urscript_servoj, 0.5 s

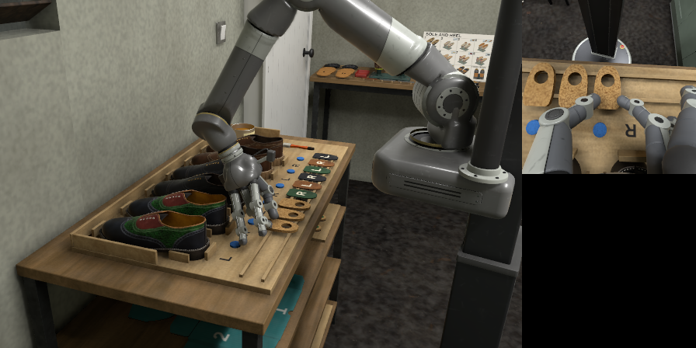R joints -27 48 -8 104 -9 73 -111, 411 157 50, -54 -11 -84, -20 98 0, 28, tips 0 -27 176, 30 119 162, 0 24 179, -30 115 165. Torso joints 852. Base. Camera -135 1151 641, 46 -80 -39, -86 -50 2
servoj([-0.4686, 0.8374, -0.1357, 1.8164, -0.1499, 1.2714, -1.9290])
rq_move(208)
set_thumb([0.000, -0.027, 0.176])
set_index([0.030, 0.119, 0.162])
set_middle([0.000, 0.024, 0.179])
set_ring([-0.030, 0.115, 0.165])
set_torso([0.852])
set_base([0.000, 0.000, 0.0000])

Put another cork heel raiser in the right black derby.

servoj([-0.4757, 0.7415, -0.1688, 1.8565, -0.1622, 1.2806, -1.9461])
rq_move(234)
set_thumb([0.000, -0.024, 0.175])
set_index([0.030, 0.113, 0.166])
set_middle([0.000, 0.020, 0.177])
set_ring([-0.030, 0.118, 0.162])
set_base([0.000, 0.000, 0.0003])
